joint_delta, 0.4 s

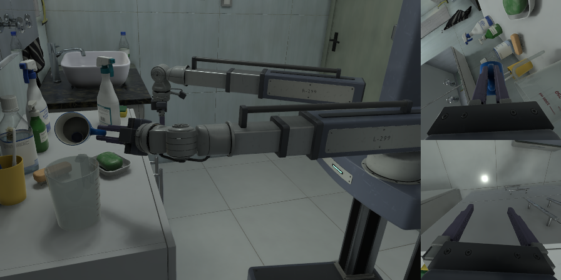R joints 23 97 137 0 -90 -23, 636 -414 824, 0 0 -100, 0 100 0, 80. L joints 5 52 86 77 -44 -15, 772 76 1024, 78 -61 -16, 14 41 -90, 13. Torso joints 573. Camera 612 869 1350, -12 -91 -40, -99 12 3

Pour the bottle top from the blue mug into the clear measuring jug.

L506500500514494505487
